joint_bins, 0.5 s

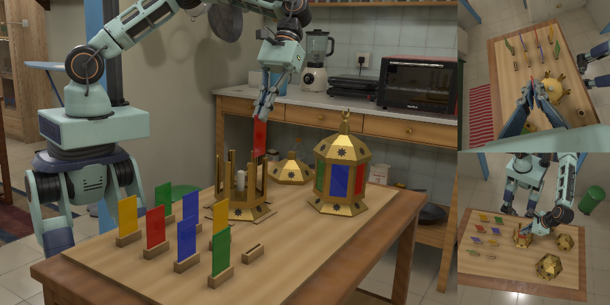R joints -67 50 -51 72 5 78 99, 530 233 278, 14 -51 -85, -96 -26 0, 3. Torso joints 387. Camera 1311 -483 480, -75 60 -28, 62 79 2

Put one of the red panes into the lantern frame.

128 134 131 135 131 118 132 0 128
